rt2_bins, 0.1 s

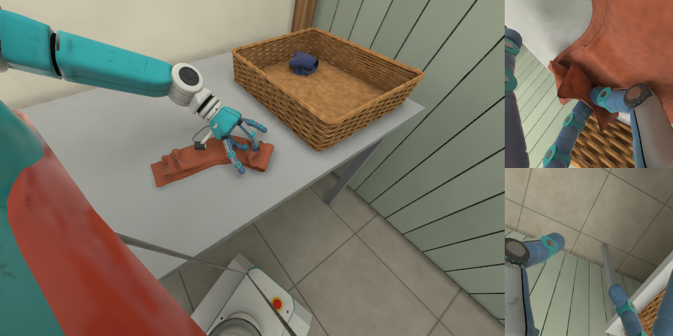R 403 -239 259, 0 -1 -100, 62 78 0, 60, tips 0 -37 124, 96 0 109, 0 36 123, -92 0 112. L 387 233 30, 19 -76 -63, -15 61 -78, 0, tips 0 11 121, 75 0 122, 0 -3 121, -75 0 121. Base. Head 37 54. Camera 134 44 383, 46 35 -81, 60 -80 0

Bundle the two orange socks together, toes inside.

0 128 128 128 128 128 128 135 128 128 128 128 128 128 128 128 128 128 128 128 128 128 128 128 128 128 255 128 130 130 128 128 128 128 125 131 128 128 128 128 128 128 128 128
